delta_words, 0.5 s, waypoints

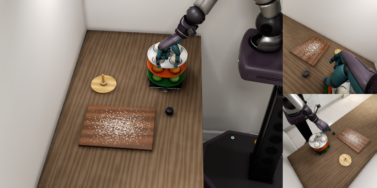R 107 1117 1299, 1 95 -31, -100 0 -3, 35, tips 15 12 124, 15 81 126, 6 44 74, -10 40 66, -21 39 59. Base. Camera 1309, 0 71 71, 100 0 0

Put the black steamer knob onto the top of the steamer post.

R right 11 down 101 near 98 tipaway 16 ccw 23 tipleft 4 open 1t500500500i500501500m500500500r500500499l500500500 B500500500
